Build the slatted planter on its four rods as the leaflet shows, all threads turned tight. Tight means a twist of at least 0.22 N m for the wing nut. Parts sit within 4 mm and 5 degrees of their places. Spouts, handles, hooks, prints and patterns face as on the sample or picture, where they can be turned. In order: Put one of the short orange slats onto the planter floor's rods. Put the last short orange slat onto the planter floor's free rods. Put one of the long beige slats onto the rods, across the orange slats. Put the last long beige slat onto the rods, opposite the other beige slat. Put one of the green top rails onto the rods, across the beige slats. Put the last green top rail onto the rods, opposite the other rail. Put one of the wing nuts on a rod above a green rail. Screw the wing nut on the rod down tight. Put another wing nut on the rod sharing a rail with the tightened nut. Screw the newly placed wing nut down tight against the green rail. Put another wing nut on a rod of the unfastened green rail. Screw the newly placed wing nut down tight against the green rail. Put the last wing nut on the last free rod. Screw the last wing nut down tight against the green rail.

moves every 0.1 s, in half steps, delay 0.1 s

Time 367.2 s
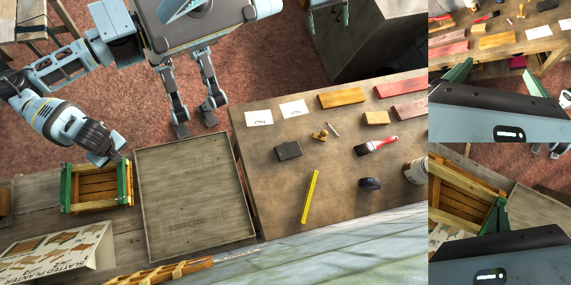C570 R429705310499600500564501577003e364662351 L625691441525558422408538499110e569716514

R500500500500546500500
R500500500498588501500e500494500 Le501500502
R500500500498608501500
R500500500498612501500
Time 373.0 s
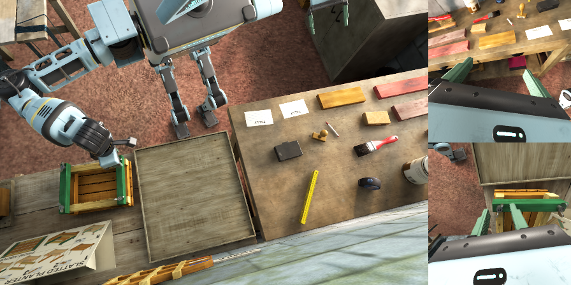C570 R428705310498600500547501412044e364662351 L625691441525558422408538499110e568716514

R500500500502390499500
R500500500503390501500
R500500500503388501500
R500500500502388499500
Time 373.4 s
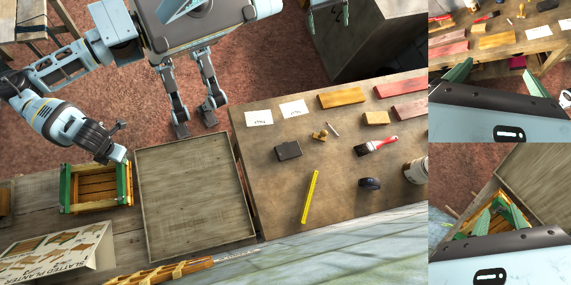C570 R428705310498600500597502476044e364663351 L625691441525558422408538499110e568715514

R500500500502390499500
R500500500502390499500e500494500 Le501500502
R500500500503398501500
R499498498500434500500
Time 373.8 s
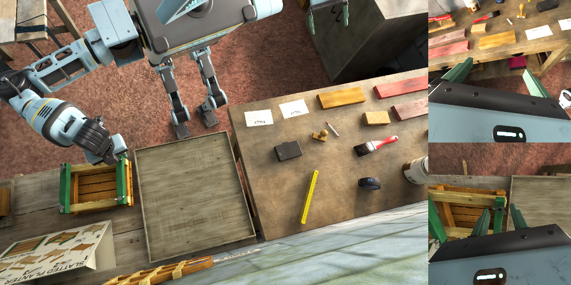C570 R428705310499600500584501555044e364662351 L625691441525558422408538499110e568715514

R500500500500476500500
hold
R500500500500500500460
R500500500500500500460
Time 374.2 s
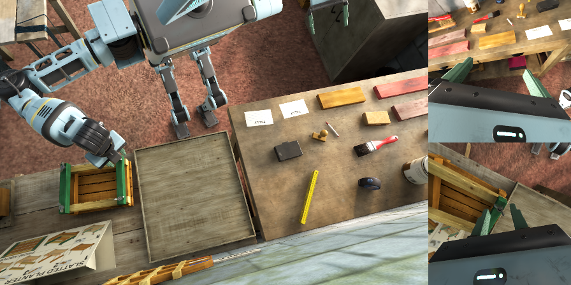C570 R428705310498600500564501577044e364662351 L625691441525558422408538499110e569715515

R500500500500500500460
hold
hold
hold
